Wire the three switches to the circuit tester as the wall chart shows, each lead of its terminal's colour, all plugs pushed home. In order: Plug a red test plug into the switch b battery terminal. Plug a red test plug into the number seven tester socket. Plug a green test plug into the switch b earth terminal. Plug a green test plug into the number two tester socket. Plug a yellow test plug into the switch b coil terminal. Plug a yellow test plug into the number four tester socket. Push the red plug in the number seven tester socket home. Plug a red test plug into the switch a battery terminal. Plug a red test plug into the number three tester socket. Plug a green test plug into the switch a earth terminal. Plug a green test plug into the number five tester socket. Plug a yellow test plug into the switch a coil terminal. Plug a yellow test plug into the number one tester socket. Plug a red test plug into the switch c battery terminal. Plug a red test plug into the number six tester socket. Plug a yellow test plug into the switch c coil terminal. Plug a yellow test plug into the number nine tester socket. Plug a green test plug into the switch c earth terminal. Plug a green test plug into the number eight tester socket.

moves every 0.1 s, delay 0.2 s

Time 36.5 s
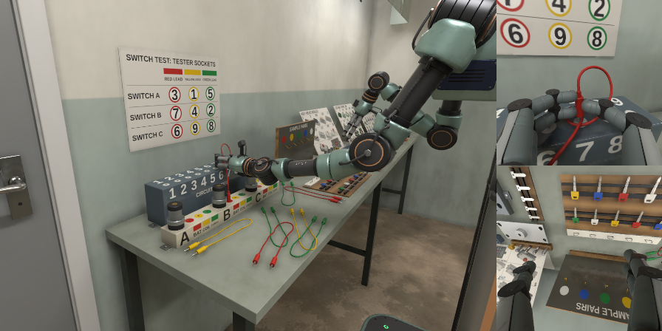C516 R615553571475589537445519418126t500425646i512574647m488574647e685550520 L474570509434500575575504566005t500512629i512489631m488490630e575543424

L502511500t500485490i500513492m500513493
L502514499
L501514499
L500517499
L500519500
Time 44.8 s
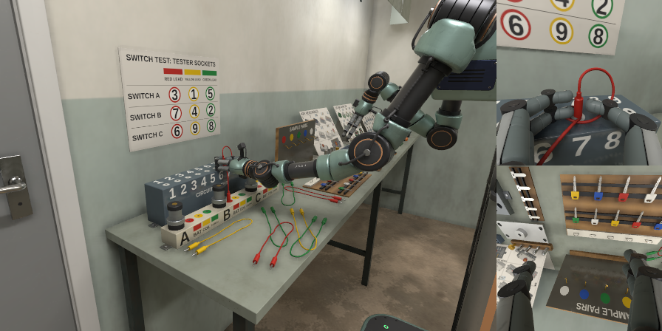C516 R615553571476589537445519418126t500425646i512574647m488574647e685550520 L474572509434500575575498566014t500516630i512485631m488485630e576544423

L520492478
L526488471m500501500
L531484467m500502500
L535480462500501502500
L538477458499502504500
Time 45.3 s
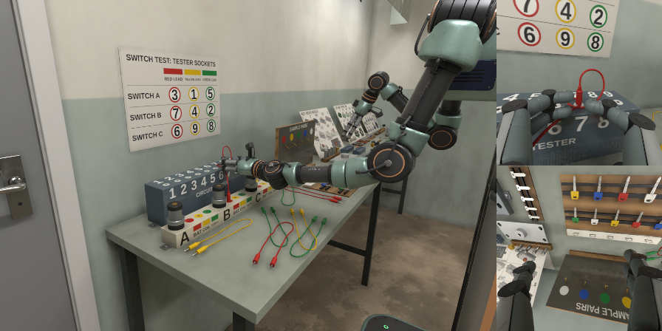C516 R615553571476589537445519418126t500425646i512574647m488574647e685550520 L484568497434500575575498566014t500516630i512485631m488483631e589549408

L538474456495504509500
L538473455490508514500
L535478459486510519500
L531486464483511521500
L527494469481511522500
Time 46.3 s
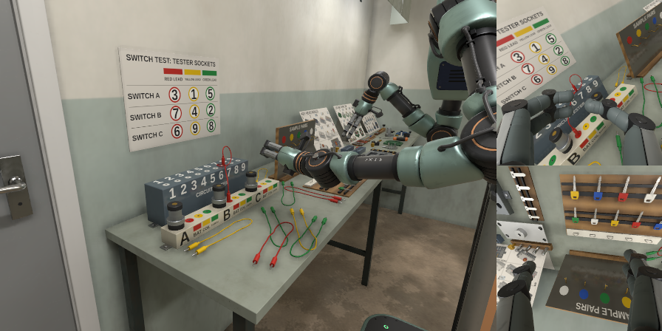C516 R615553571476589537445519418126t500425646i512574647m488574647e684550520 L519556458459513590571567522014t500516630i512485631m488485631e590519349

L517509497474505517500
L517508498472504516500
L517508496473504516500
L517508494473506516500
L516507493475509516500
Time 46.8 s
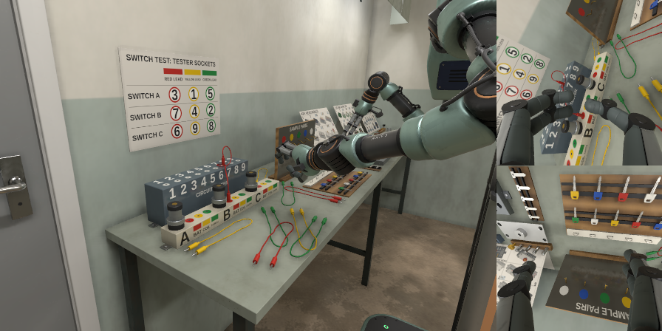C516 R615553571476589537445519418126t500425646i512574647m488574647e684550520 L528563455460542581545586478014t500516630i512485631m488485631e583505342

L514507492475512516500
L512510492476515514500
L512511493477518512500
L512511493478520510500
L512512492478522509500
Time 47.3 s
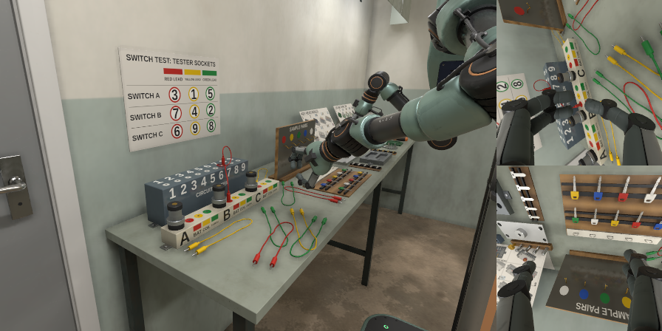C516 R615553571476589537445519418126t500425646i512574647m488574647e684550520 L534568451461562568515577438014t500516630i512485631m488485631e580501342

L511512491479523508500
L510510490481524506500
L510509489482525504500
L509509488482527504500
L508508486483528503500
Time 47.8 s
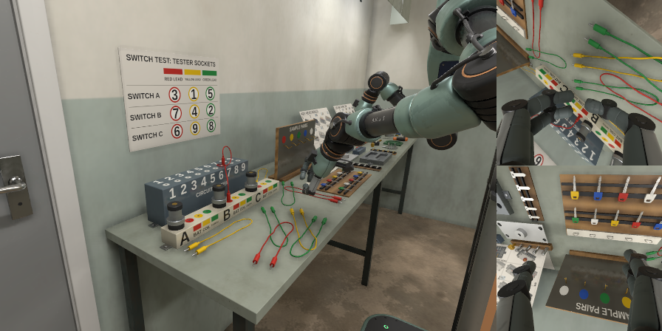C516 R615553571476589537445519418126t500425646i512574647m488574647e684550520 L540575445478582553470546416014t500516630i512485631m488485631e577502343

L509507484484528502500
L509506482485529501500
L508505482487529501500
L508504480488530500500
L508504478488530500500
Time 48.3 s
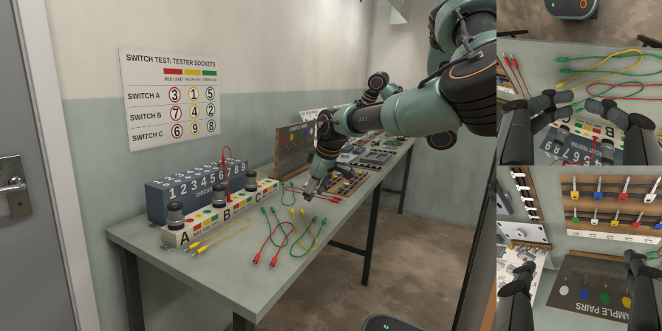C516 R615553571476589537445519418126t500425646i512574647m488574647e684550520 L544579438496593536432524431014t500516630i512485631m488485631e575504345

L508503477489530499500
L508502478490530498500
L507502477491530498500
L507501478492528498500
L506500479493524498500
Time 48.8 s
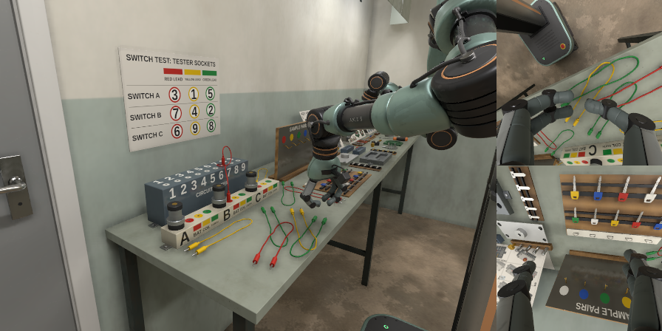C516 R615553571476589537445519418126t500425646i512574647m488574647e684550520 L548582426511598515405515474014t500516630i512485631m488485631e574506347

L506500483495520498500
L505500486496517499500
L504499489497513499500
L503499494
L502499498499502500500
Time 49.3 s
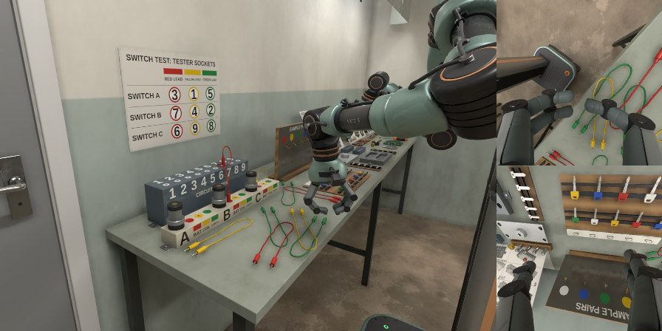C516 R615553571476589537445519418126t500425646i512574647m488574647e684550520 L551582415517598499402517512014t500516630i512485631m488485631e573505346

hold
L501499500
B500500499
B500499490
B500497475
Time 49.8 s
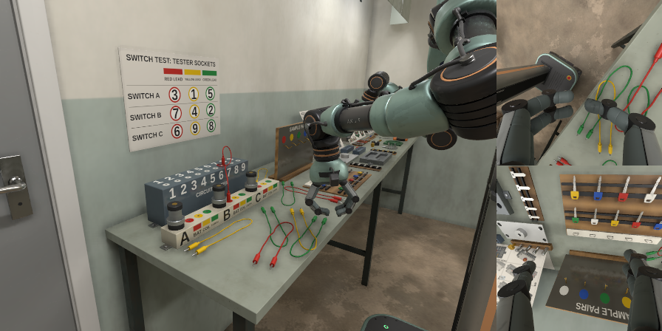C516 R615553571476589537445519418126t500425646i512574647m488574647e684550520 L551582415517598498403517514014t500516630i512485631m488485631e574506347

B501495458
B501494445
B501493436
B501492432
B501493437
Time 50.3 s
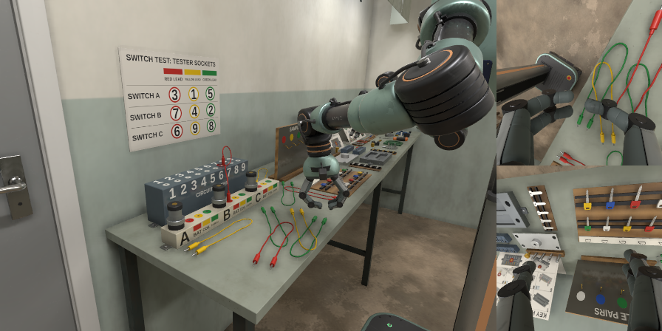C516 R633553577481589540435519427126t500425646i512574647m488574647e697550517 L548583431517598495405518527014t500516630i512485631m488485631e560506363

B500494447
B500496460
B500498476
hold
hold
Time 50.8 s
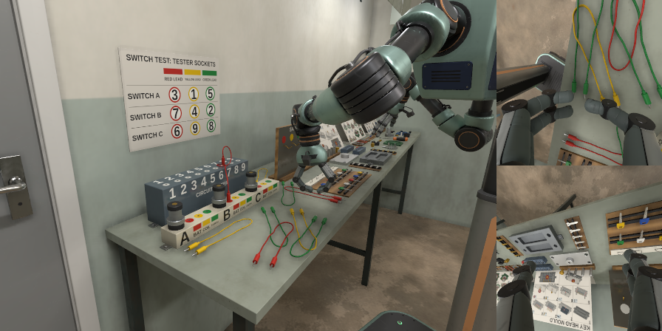C516 R662553582489589543421519441126t500425646i512574647m488574647e710550511 L549582456515598492413517545014t500516630i512485631m488485631e548506384

hold
hold
hold
hold
hold
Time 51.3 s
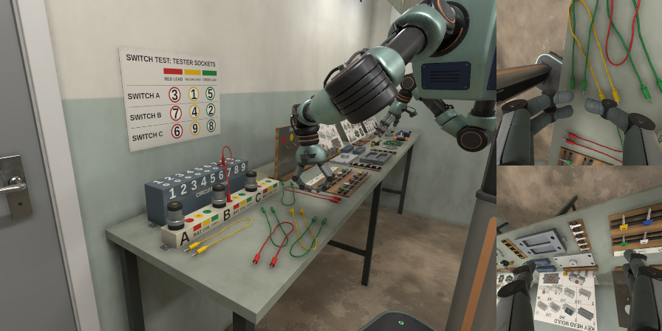C516 R661553582489589543421519441126t500425646i512574647m488574647e710550511 L549583456516598492413518545014t500516630i512485631m488485631e548506384

hold
L500509501
L500518502501501500500
L500522503
L500520503
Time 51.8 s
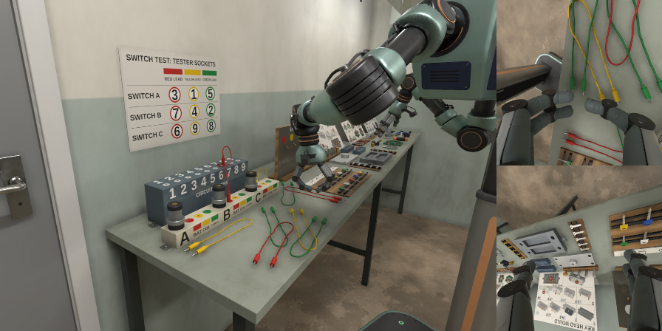C516 R661553582489589543421519441126t500425646i512574647m488574647e710550511 L549587457516598493413518546014t500516630i512485631m488485631e553513384

L501515503
L501511502499501501500
L500505501
hold
L501499499
